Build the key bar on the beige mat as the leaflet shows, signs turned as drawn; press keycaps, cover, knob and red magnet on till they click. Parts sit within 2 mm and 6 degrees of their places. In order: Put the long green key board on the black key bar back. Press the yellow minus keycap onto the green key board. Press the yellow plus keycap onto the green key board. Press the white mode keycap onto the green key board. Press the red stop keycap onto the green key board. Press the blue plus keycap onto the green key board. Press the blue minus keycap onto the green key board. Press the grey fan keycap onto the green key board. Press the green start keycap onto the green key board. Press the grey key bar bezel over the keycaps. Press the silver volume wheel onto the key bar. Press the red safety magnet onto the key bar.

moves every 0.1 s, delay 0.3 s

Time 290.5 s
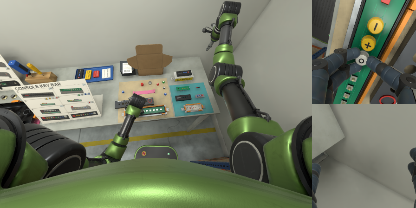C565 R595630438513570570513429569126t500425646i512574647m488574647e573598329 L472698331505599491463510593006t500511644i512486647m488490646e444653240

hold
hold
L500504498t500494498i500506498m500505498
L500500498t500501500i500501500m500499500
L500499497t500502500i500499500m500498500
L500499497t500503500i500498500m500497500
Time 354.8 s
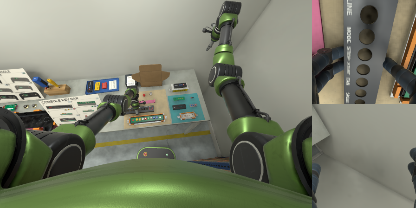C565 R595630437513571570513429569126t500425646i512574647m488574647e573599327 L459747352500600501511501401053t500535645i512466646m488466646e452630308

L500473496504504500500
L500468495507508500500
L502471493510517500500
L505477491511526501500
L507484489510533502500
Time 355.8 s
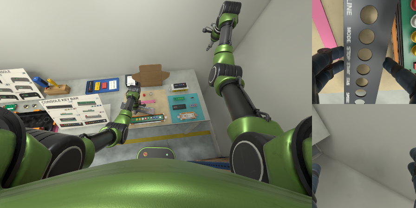C565 R595630438513571570513429569126t500425646i512574647m488574647e573598328 L462733349503599515470515406052t500535645i512466646m488466646e452649275

L509495490498538505500
L509496490497538505500
L509497490497538505500
L509497489497537505500
L509497490497537504500
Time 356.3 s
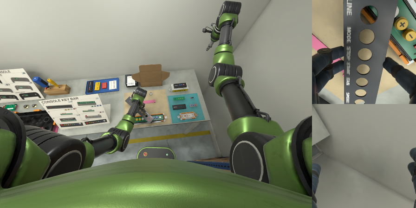C565 R595630438513571570513429569126t500425646i512574647m488574647e573598328 L466731346504599513429512430052t500535645i512466646m488466646e454650270

L509497490497537504500
L509498490497537504500
L509498490498537503500
L509499490498538503500
L508499489498538502500
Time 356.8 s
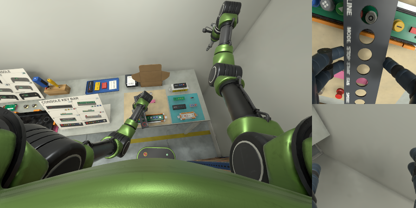C565 R595630438513571570513429569126t500425646i512574647m488574647e573598328 L470730341503600506402504481052t500535645i512466646m488466646e454652263

L508499490498538502500
L509500490498538501500
L509500490499538501500
L509500490499538501500
L509501489500537501500
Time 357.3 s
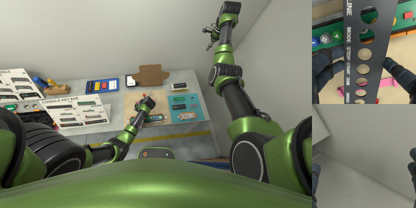C565 R595630438513571570513429569126t500425646i512574647m488574647e573598328 L473730338502600502404501529052t500535645i512466646m488466646e452653256

L509502489500537500500
L509502489500538499500
L509503489500538499500
L508504490500536499500
L507505491500532499500
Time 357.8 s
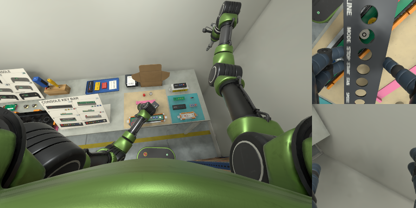C565 R595630438513571570513429569126t500425646i512574647m488574647e573598328 L477730334500600499433500574052t500535645i512466646m488466646e448653248

L506507493500527500500
L505508495500522500500
L503506496500514499500
hold
hold
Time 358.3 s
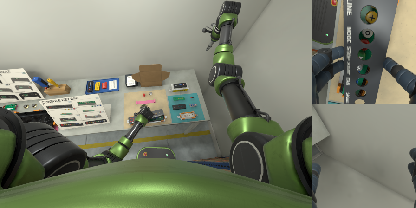C565 R595630438513571570513429569126t500425646i512574647m488574647e573598328 L481732331500600498476502597052t500535645i512466646m488466646e445653241

L499500499501501500500
hold
hold
L500499499
L500503499
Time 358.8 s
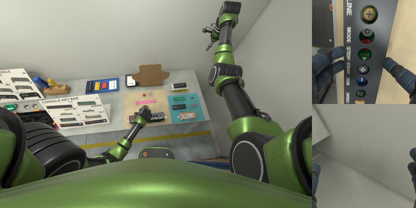C565 R595630438513571570513429569126t500425646i512574647m488574647e573598328 L482734330500600499488501599052t500535645i512466646m488466646e444653240

L499511499
L499516500
L499517500
L499514499
L499511499
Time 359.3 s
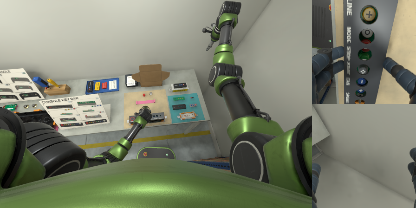C565 R595630438513571570513429569126t500425646i512574647m488574647e573598328 L482736330500600499488501599052t500535645i512466646m488466646e444653240

L500509499
L500507499500500500500
L500507499
L500507499
L500506499
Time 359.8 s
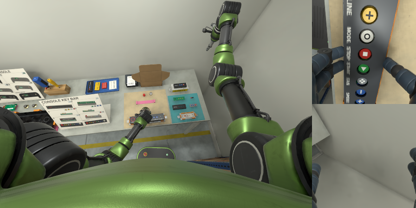C565 R595630438513571570513429569126t500425646i512574647m488574647e573598328 L482742330500600499488501599052t500535645i512466646m488466646e445653242

hold
hold
hold
L500504499t500480496i500517497m500517497
L500506499t500469490i500526493m500526493
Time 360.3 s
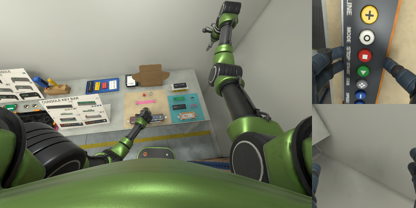C565 R595630438513571570513429569126t500425646i512574647m488574647e574598328 L482744330500600499488501599052t500535645i512466646m488466646e446654244

L500508499t500467488i500528492m500528492
L500510498t500467489
L500512498i500529492m500529492
L500514498t500467489i500528493m500528493
hold
hold
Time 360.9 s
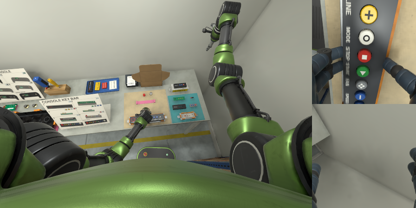C565 R595630438513570570513429569126t500425646i512574647m488574647e574598329 L482744331500600499488501599051t500534644i512466646m488466646e446654245

hold
hold
L500506497t500483496i500515498m500515498
L500501497t500501500i500501500m500501500
L500500497t500501500i500499500m500499500
Lt500502500i500497500m500497500
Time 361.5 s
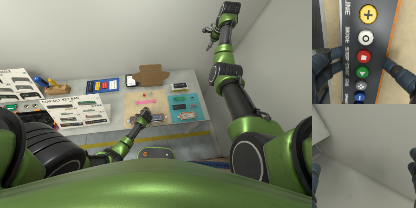C565 R595630439513570570513429569126t500425646i512574647m488574647e574598329 L482745332500600499488501599051t500533644i512465646m488465646e446654246

L499499498t500502500i500497500m500497500
L499498498t500503500i500497500m500497500
L499497498
hold
L500495499t500501500
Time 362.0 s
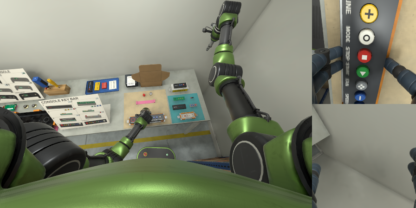C565 R594630438513571570513429569126t500425646i512574647m488574647e573598328 L482745330500600499488501599058t500537644i512462646m488462646e446654243

L500490500t500496502i500504501m500504501
L500478501t500489502i500512501m500512501
L500467505500499500500t500492500i500506500m500506500
L501460521500495500500t500483497i500512498m500512498
L503459539499490500500t500483495i500513497m500513497
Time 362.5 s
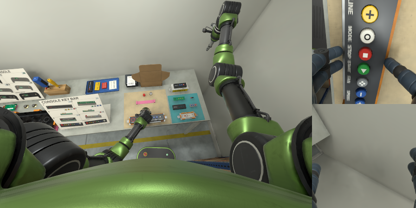C565 R595630438513571570513429569126t500425646i512574647m488574647e573598328 L482742330500600499488501599058t500538645i512462647m488462647e445653243

L505462558499487500500t500500501i500502500m500502500
L507466569499484500500i500498501m500498501
L508469575499483500500t500509503
L508471577500483500500
L507472577500483500500
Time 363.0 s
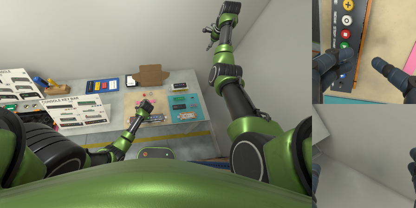C565 R595630438513571570513429569126t500425646i512574647m488574647e574598328 L483726347501600498475502597033t500525644i512474646m488474646e451653254

L506472576500483500500
L506473573500483499500
L506474568500484500500
L505477559500486500500
L504480547500489500500
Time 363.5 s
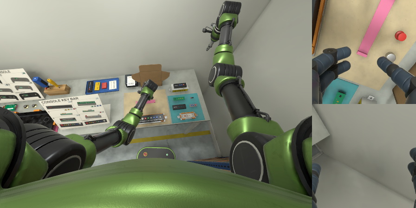C565 R594630437513571570513429569126t500425646i512574647m488574647e573598328 L486715378502600497453503588038t500528645i512473646m488473646e462644284

L502486529500493500500
hold
L499496503
hold
hold
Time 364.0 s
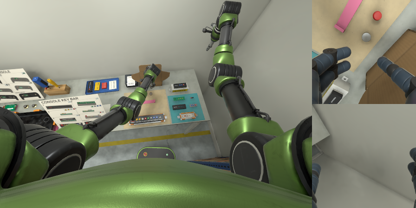C565 R594631437513571570513429569126t500425646i512574647m488574647e573599327 L488709395502600496441504580038t500528645i512473646m488473646e468630303

hold
hold
hold
L499499499
hold
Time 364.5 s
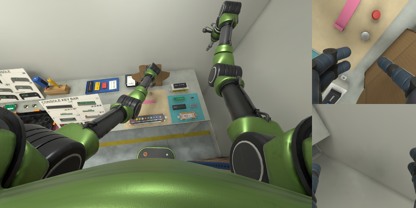C565 R595630437513571570513429569126t500425646i512574647m488574647e573599327 L488708396502600497440504580038t500528645i512473646m488473646e469629305

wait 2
R499500498 L499501499
R499506498e500502502 L499506499e501502505
R499514498e500510502 L499514499e501511504
R498523498e500519502 L498522498e500519504
R498529499e500523501 L499530498e501521505
